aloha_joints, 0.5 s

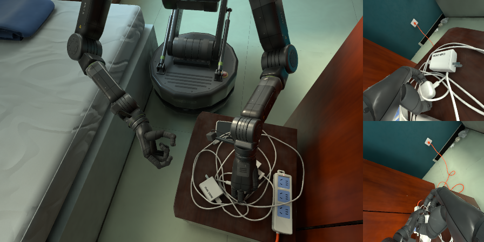R joints 73 21 -66 80 57 -8 102, 681 93 569, 5 100 4, 91 -3 -41, 14, tips 17 26 107, 18 68 108, 6 44 74, -10 40 66, -22 39 60. L joints 57 29 -28 81 13 -62 20, 702 305 416, 4 21 -98, -100 3 -4, 46, tips 13 -15 124, 25 -74 125, 6 -77 125, -10 -40 64, -21 -39 57. Torso joints 18. Camera 887 205 1147, -47 -18 -87, -22 97 -8
[0.996, 0.502, -0.494, 1.416, 0.225, -1.074, 0.341, 0.48, 0.013, -0.015, 0.124, 0.025, -0.074, 0.125, 0.006, -0.077, 0.125, -0.010, -0.040, 0.064, -0.021, -0.039, 0.057, 1.279, 0.369, -1.161, 1.401, 0.995, -0.143, 1.778, 0.15, 0.017, 0.026, 0.107, 0.018, 0.068, 0.108, 0.006, 0.044, 0.074, -0.010, 0.040, 0.066, -0.022, 0.039, 0.060, 0.018]

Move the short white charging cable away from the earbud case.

[0.998, 0.500, -0.496, 1.410, 0.224, -1.076, 0.341, 0.57, 0.017, -0.014, 0.124, 0.023, -0.085, 0.124, 0.006, -0.083, 0.124, -0.010, -0.040, 0.065, -0.021, -0.039, 0.060, 1.278, 0.369, -1.158, 1.403, 0.993, -0.145, 1.778, 0.15, 0.017, 0.026, 0.107, 0.018, 0.068, 0.108, 0.006, 0.043, 0.074, -0.010, 0.040, 0.066, -0.021, 0.039, 0.060, 0.017]
